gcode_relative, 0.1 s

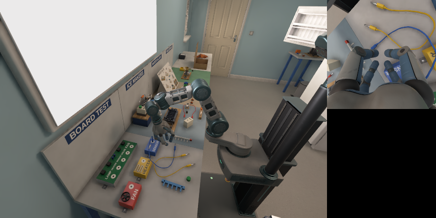R 525 32 103, -36 0 -93, 93 2 -36, 28, tips 0 -23 158, 24 0 158, 0 24 158, -24 0 158. Base. Camera 482 713 824, 8 -82 -57, -99 -11 2

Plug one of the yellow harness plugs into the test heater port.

G91 G1 X-10.1 Y8.9 Z-3.0 A-5.0 B3.2 C-2.1 S28.2
